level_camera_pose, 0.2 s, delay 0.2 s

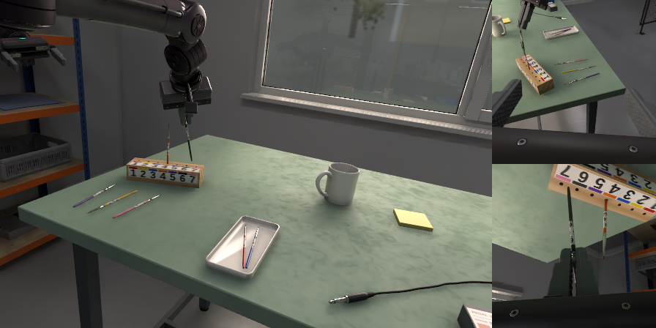R -135 195 835, -8 78 62, -93 16 -33, 4. L -562 105 961, 73 33 -60, -66 13 -74, 110. Camera 380, 3 34 94, 100 -9 0
R466549459492578562407516467004 L359526490573533440434513426110

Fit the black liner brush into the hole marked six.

R466550465489578562401499485000
